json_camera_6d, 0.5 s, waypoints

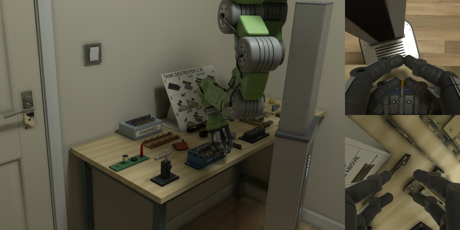R 365 -122 1994, -3 94 33, 100 3 1, 29, tips 18 -22 146, 18 23 147, -18 22 147, -18 -22 147. L 206 142 1444, 26 97 4, -69 21 -69, 0, tips 18 8 146, 18 -5 146, -18 -10 147, -18 10 147. Base. Camera 658, 3 -94 -33
{"right": {"position": [0.365, -0.122, 1.994], "rotation": [0.006, -0.329, 0.944, 0.999, 0.035, 0.006], "gripper": 0.029, "thumb": [0.018, -0.022, 0.146], "index": [0.018, 0.023, 0.147], "middle": [-0.018, 0.022, 0.147], "ring": [-0.018, -0.022, 0.147]}, "left": {"position": [0.206, 0.142, 1.444], "rotation": [0.675, -0.146, -0.723, -0.692, 0.214, -0.689], "gripper": 0.000, "thumb": [0.018, 0.008, 0.146], "index": [0.018, -0.005, 0.146], "middle": [-0.018, -0.010, 0.147], "ring": [-0.018, 0.010, 0.147]}, "base": [0.000, 0.000, 0.000]}

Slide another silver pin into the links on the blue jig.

{"right": {"position": [0.365, -0.122, 1.994], "rotation": [0.006, -0.329, 0.944, 0.999, 0.035, 0.006], "gripper": 0.029, "thumb": [0.018, -0.023, 0.146], "index": [0.018, 0.023, 0.147], "middle": [-0.018, 0.023, 0.147], "ring": [-0.018, -0.022, 0.147]}, "left": {"position": [0.210, 0.142, 1.441], "rotation": [0.675, -0.146, -0.723, -0.692, 0.214, -0.689], "gripper": 0.013, "thumb": [0.018, 0.015, 0.147], "index": [0.018, -0.015, 0.147], "middle": [-0.018, -0.014, 0.147], "ring": [-0.018, 0.015, 0.147]}, "base": [0.000, 0.000, 0.000]}
